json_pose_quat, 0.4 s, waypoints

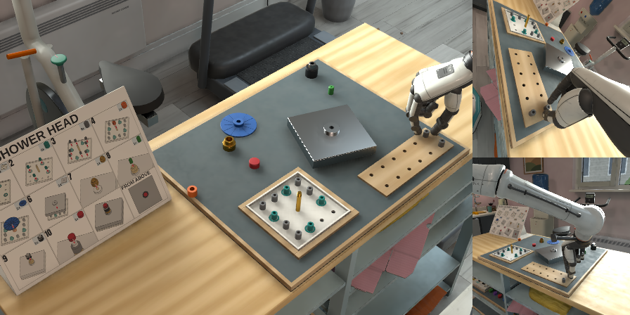R 495 -253 906, 0 -1 -100, 71 70 -1, 7, tips 21 46 177, 22 87 179, 9 62 105, -14 57 94, -30 55 84. Base. Camera -118 938 2008, 54 -48 -69, -67 -75 0
{"arm": {"position": [0.495, -0.253, 0.906], "rotation": [0.001, -0.384, -0.923, 0.004], "gripper": 0.007, "thumb": [0.021, 0.046, 0.177], "index": [0.022, 0.087, 0.179], "middle": [0.009, 0.062, 0.105], "ring": [-0.014, 0.057, 0.094], "little": [-0.030, 0.055, 0.084]}, "base": [0.000, 0.000, 0.000]}

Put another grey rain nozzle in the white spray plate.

{"arm": {"position": [0.494, -0.254, 0.904], "rotation": [0.000, -0.384, -0.923, 0.005], "gripper": 0.000, "thumb": [0.021, 0.052, 0.177], "index": [0.023, 0.079, 0.179], "ring": [-0.014, 0.057, 0.093], "little": [-0.030, 0.056, 0.084]}}
